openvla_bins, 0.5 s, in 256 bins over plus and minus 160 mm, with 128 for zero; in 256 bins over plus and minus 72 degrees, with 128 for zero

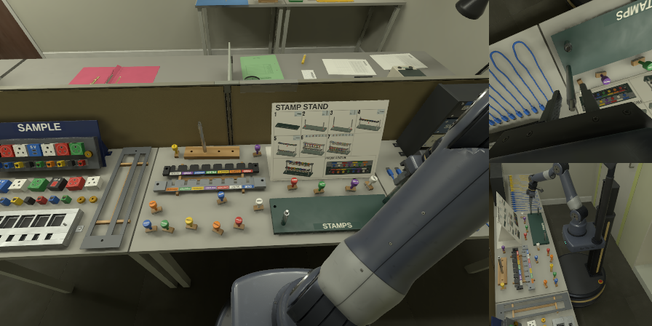R 510 58 692, 0 50 86, -100 0 0, 38. Head -3 50. Camera 717, 0 -64 -77

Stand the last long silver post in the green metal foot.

114 102 43 128 128 128 88 128 128
